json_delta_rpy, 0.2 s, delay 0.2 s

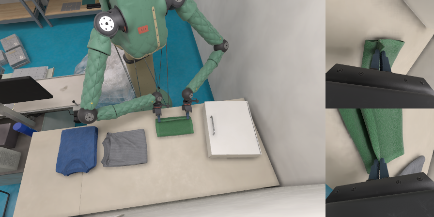R 512 -188 41, 50 -27 -82, 73 -38 57, 4. L 624 21 41, 51 -27 -82, 72 -38 57, 4. Base. Camera 1005 -439 1313, -40 23 -89, 56 83 -3

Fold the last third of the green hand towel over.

{"right": {"position": {"x": -0.2, "y": -0.7, "z": -0.4}, "grip": 0.17}, "left": {"grip": 0.17}}
